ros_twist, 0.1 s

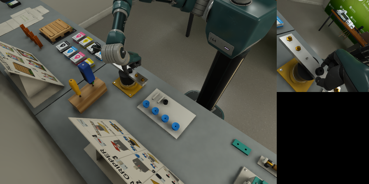R 480 -174 148, 0 1 -100, -89 -46 0, 18, tips 16 23 124, 15 70 126, 6 43 74, -10 40 64, -22 39 59. Base. Camera 731 334 765, -28 -50 -82, -83 56 -6

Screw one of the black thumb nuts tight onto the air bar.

twist: {linear: {x: 0.000, y: 0.000, z: 0.000}, angular: {x: -0.02, y: 0.01, z: 1.90}}
gripper: {position: 0.018}
thumb: {thumb_x: 0.000, thumb_y: 0.000, thumb_z: 0.000}
index: {index_x: 0.000, index_y: 0.000, index_z: 0.000}
middle: {middle_x: 0.000, middle_y: 0.000, middle_z: 0.000}
ring: {ring_x: 0.000, ring_y: 0.000, ring_z: 0.000}
little: {little_x: 0.000, little_y: 0.000, little_z: 0.000}
cmd_vel: {linear: {x: 0.000, y: 0.000}, angular: {z: 0.00}}
